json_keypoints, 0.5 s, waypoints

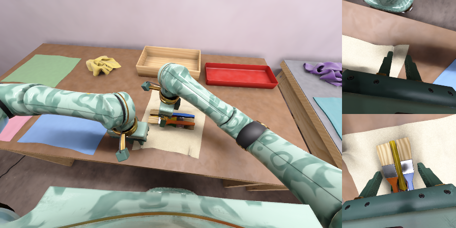R 445 51 36, 1 18 -98, 100 -5 0, 84. L 323 143 39, 1 0 -100, 6 100 0, 29. Base. Camera 169 4 481, 54 3 -84, 6 -100 0
{"right": {"points": [443.9, 29.4, 154.0, 393.4, 53.8, 35.9, 497.0, 48.2, 36.1]}, "left": {"points": [322.3, 142.4, 158.5, 324.3, 167.3, 38.6, 321.5, 118.1, 38.5]}, "base": [0.0, 0.0, 0.000]}

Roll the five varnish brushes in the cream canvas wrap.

{"right": {"points": [431.3, 6.8, 184.5, 388.4, 30.3, 66.0, 477.4, 13.8, 65.1]}, "base": [0.1, -0.2, 0.000]}
